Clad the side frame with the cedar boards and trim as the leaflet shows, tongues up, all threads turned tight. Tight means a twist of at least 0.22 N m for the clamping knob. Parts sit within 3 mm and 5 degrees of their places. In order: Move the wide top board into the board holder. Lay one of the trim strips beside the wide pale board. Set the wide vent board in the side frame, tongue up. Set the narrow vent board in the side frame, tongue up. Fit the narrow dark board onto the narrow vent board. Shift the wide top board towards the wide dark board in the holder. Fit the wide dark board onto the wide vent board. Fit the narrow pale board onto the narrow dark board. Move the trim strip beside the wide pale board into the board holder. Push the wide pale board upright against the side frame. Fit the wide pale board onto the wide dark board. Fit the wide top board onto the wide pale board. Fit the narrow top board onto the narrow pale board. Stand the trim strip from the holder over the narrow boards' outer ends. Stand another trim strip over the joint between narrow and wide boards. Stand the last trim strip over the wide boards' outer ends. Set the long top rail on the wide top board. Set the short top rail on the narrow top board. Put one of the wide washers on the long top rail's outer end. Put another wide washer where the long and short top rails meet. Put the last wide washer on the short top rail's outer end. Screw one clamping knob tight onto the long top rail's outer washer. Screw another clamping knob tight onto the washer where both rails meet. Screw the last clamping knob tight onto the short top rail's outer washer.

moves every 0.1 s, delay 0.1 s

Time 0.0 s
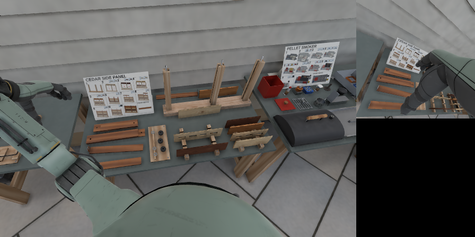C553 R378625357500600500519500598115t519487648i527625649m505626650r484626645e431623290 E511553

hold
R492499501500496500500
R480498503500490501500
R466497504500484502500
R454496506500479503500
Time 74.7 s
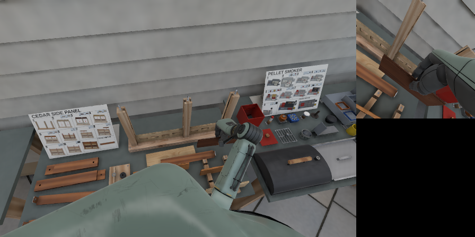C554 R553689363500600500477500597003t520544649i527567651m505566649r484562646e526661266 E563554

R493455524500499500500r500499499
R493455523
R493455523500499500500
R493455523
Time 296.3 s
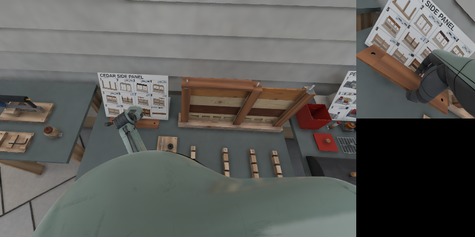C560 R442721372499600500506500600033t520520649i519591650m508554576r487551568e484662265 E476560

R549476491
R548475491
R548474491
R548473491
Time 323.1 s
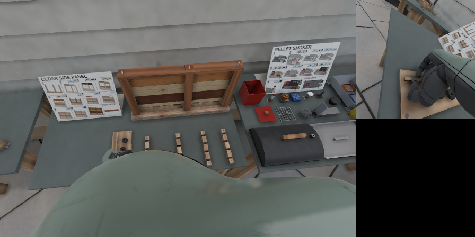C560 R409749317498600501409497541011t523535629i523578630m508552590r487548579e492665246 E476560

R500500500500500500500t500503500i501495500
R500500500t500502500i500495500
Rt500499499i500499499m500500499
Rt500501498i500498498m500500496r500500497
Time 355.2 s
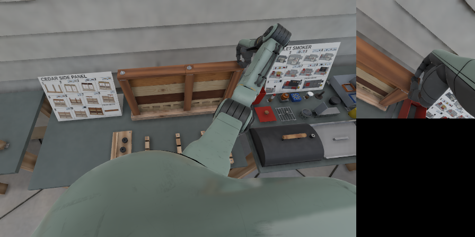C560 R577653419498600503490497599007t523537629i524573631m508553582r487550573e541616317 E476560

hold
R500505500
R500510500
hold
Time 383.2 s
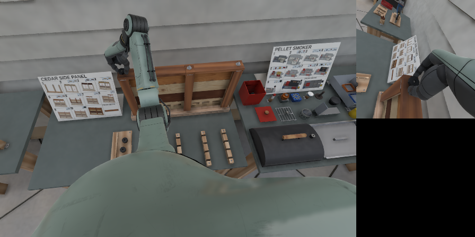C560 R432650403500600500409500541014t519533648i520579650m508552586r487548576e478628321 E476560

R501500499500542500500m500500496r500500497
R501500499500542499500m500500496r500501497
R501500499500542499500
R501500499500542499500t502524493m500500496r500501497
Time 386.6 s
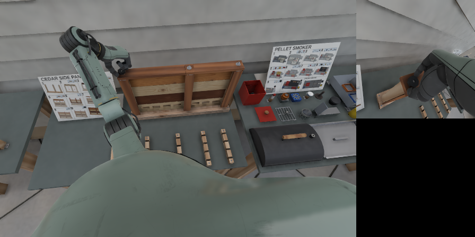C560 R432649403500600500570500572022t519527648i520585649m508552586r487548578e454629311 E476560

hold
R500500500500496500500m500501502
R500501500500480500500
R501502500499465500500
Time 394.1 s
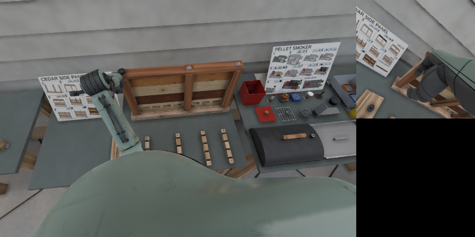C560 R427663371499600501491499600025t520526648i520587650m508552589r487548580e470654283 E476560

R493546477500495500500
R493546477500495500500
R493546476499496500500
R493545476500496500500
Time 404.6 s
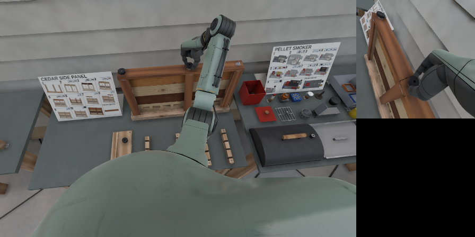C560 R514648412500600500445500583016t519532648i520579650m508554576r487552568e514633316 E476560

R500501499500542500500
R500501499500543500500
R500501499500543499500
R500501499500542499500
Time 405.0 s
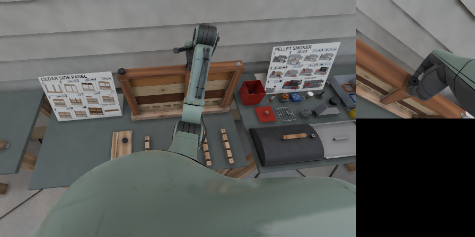C560 R514648412499600500506500600015t520532648i520580650m508554576r487552568e504640311 E476560

R499501499499542499500
R499501499499543499500
R499501499499543499500
R499501499499543499500
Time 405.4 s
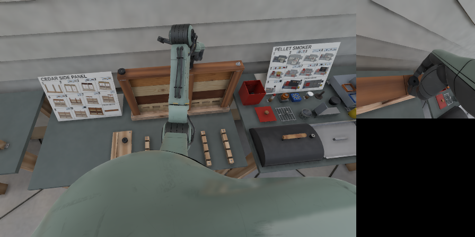C560 R514648412499600501558500581015t521533648i520580650m508554576r487552568e497639312 E476560

R499501500499539499500t500510498i502488497
R499501499499523499500
hold
R500501499
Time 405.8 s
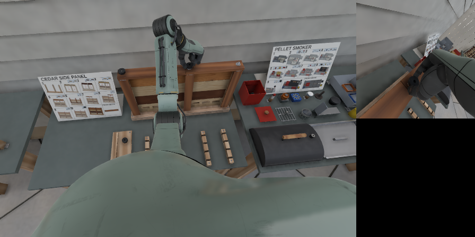C560 R514649411500600501591500541015t520533648i521580650m508554576r487552568e491632319 E476560

hold
Rt501507498i501492498
R500501499499499500500t500502500i500498500
R500500499499498500500t500499500i500501500
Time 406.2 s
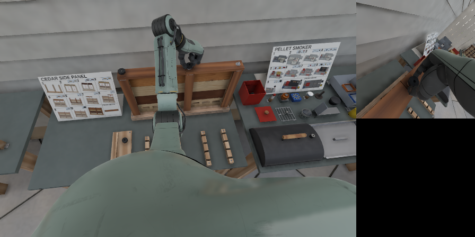C560 R514649412500600500591499541016t520532648i521580650m508554576r487552568e491632319 E476560

R500500499500497500500
Rt500499500
R500500500500498500500t500499500i500501500
R500500500500493500500t500496500i500503500
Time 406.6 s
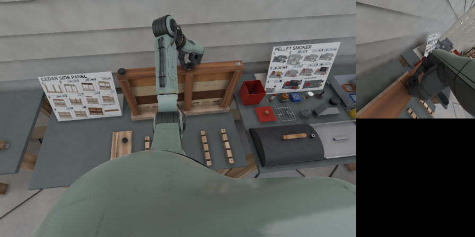C560 R514649411500600500590499543018t520531648i521582650m508554576r487552568e491633319 E476560

R500500500500479500500t500493500i499508500m500499504r500498504
R500500500500465500500t500492500i499508499m500500507r500497507
R500500500500459500500i499506500m500500507r500497508
R501499500500457501500m500500507r500499507
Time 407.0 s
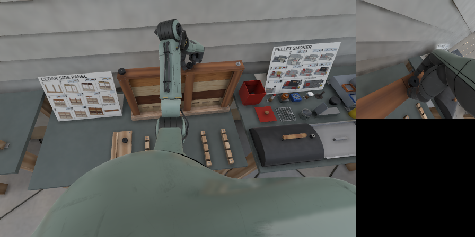C560 R514649411501600500573500568027t520525648i520589650m508554580r487550571e494637314 E476560

R501499500500457501500m500499506r500500505
R500500500501458501500m500499505r500500503
R500500500501457501500m500500502
R500499500500457501500m500500502
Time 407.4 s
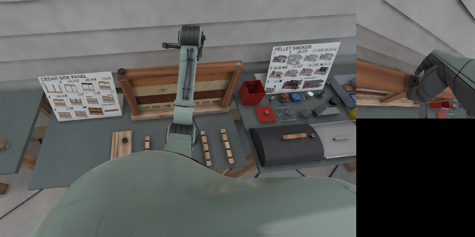C560 R514649411501600500510500600031t520522648i519592650m508553588r487549579e506639311 E476560

R500499501500458501500
R500500501500458501500
R500500500500457501500
R501498500500461501500
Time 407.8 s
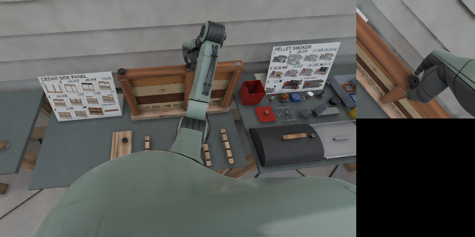C560 R514649412501600500448501585031t520522648i519592650m508553590r487549579e514632317 E476560

R503497498500477501500
R503498496
R503499496
R502499498
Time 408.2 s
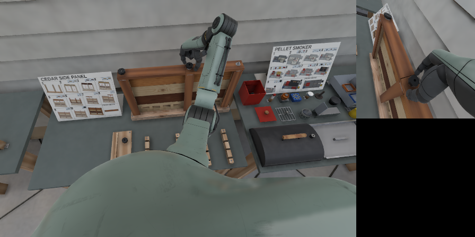C560 R515648411500600501426500567031t520522648i519592650m508553590r487549579e518628319 E476560

R501500499
hold
hold
hold
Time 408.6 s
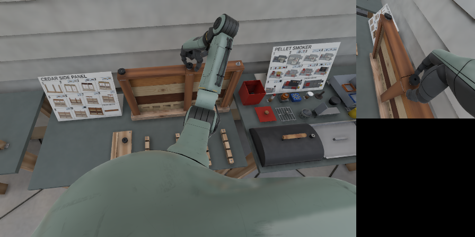C560 R515648410500600500426500567031t520522648i519592650m508553590r487549579e518628319 E476560

R514500501
R528500501
R528500490i500497499
R520500478i501493499
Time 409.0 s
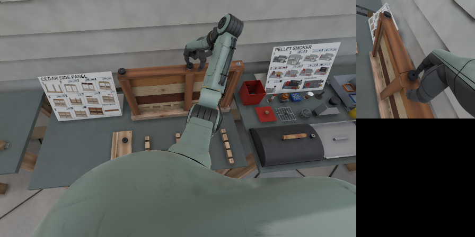C560 R521648411500600500426500567034t520522648i519597651m508553590r487549579e521626320 E476560

R502500472i502490499
R483500472i502487499
R470500487i501495500
R469501506i501500501
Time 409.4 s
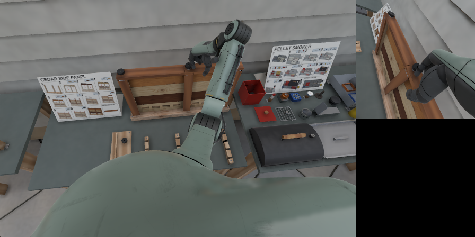C560 R521648401500600501427499568029t520521648i520586649m508553590r487549579e519633314 E476560

R483502523i500503501
R500502530i499508501
R518500523t499500500i497508501
R529500511i497503500
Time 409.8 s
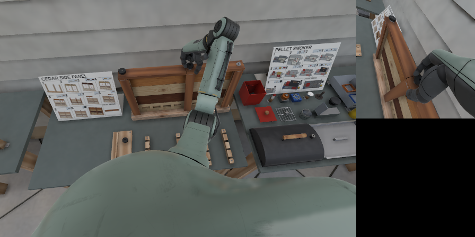C560 R516648408500600500426500567030t520522648i522590650m508553590r487549579e519629318 E476560

R529500493
R520499478i500494499
R501500472i501491499
R482500473i501489499
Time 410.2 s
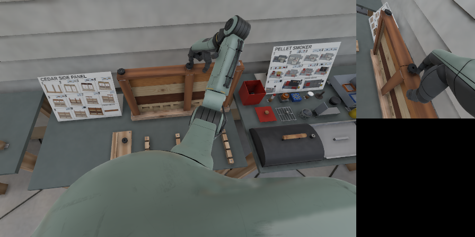C560 R526648407500600501427500568035t519522648i518599650m508553590r487549579e522628317 E476560

R470501487i500497500
R469502506
R482502523i499504501
R500501530i499508501
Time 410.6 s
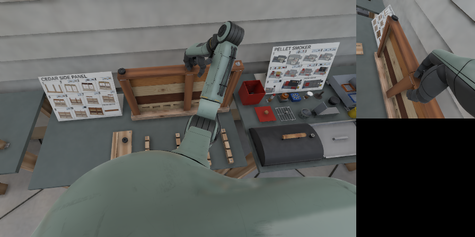C560 R517649402500600501426500567027t519522648i520582649m508553590r487549579e519633315 E476560

R519500524i498509501
R530501511i498503500
R529500493
R520499477i500495500
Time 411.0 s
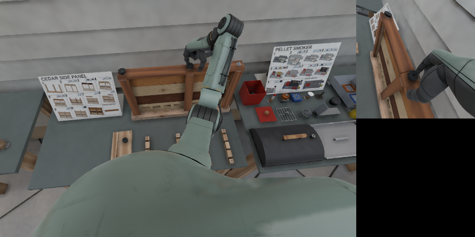C560 R522649410500600500426500567034t519522648i518597650m508553590r487549579e522626318 E476560

R500499472i501492500
R482500473i501489500
R470501488i501497500
R469502506
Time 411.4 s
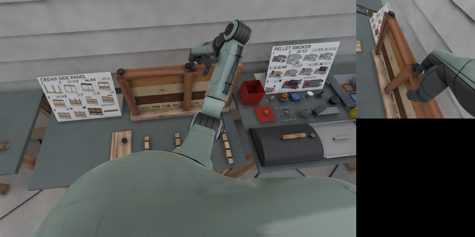C560 R521649401500600501427499568029t519522648i519586650m508553590r487549579e519633314 E476560

R482502522i499504500
R497501529i498508501
R505500521i498508501
Ri498504500
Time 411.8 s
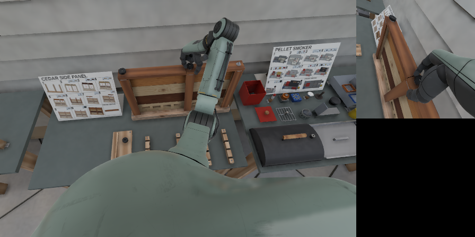C560 R516649409500600500426500567031t519522648i520591650m508553590r487549579e519628319 E476560

R504499501i499501500
Ri499499500
R500499500
R511500503i500496499
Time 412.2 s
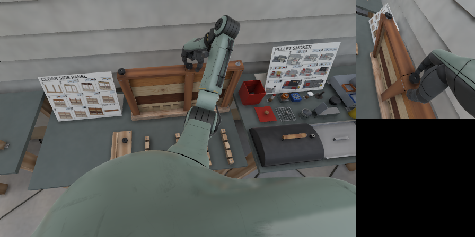C560 R517649410500600500426500567033t519522648i518595650m508553590r487549579e518628319 E476560

R524500503
R526500491i501495499
R519500478i501492500
R501500472i502489500
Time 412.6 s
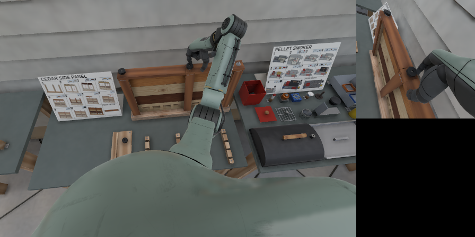C560 R524649409500600500426500567035t519522648i518598650m508553590r487549579e522627318 E476560

R483500472i502488500
R471500487i501496500
R470501507i500501500
R484502523499499500500i499505500
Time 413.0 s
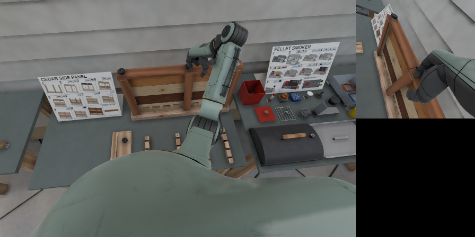C560 R520649401500600501426499568028t519522648i520585650m508553590r487549579e520634314 E476560

R500501529i499507500
R518500523i497509501
R530501511i498503500
R529501493
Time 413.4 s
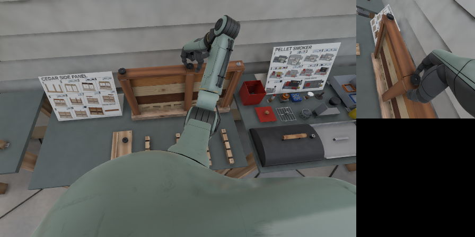C560 R519649410500600500425500567033t519522648i519596650m508553590r487549579e521626320 E476560

R520500476i500494500
R502499465i501491500
R483500461i502488500
R465501481i501496500
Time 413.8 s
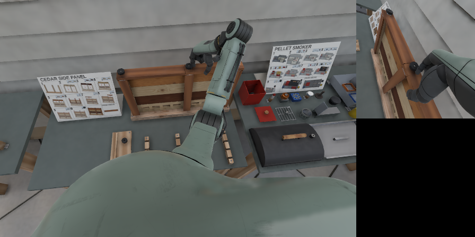C560 R525649402500600501427499568031t519522648i519591650m508553590r487549579e522631314 E476560

R459501510i500499500
R477502532i500501500
R500502541499498500500i500502500
R507499527500490501500
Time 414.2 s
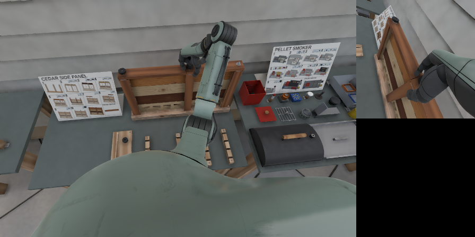C560 R513650404500600500426500567030t519522648i520589650m508553590r487549579e517633315 E476560

R503499509501482501500
R499499500502478500500
R499499500501479500500
R500500501500487500500
